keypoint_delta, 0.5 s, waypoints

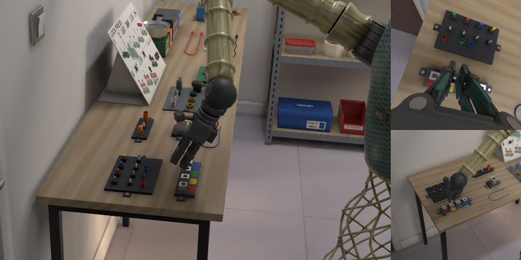R 2 881 1619, -43 90 5, 10 0 99, 12. Base. Camera 962, 2 44 90, 100 -5 0

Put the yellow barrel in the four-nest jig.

R504511496502500505502500496 B500500500
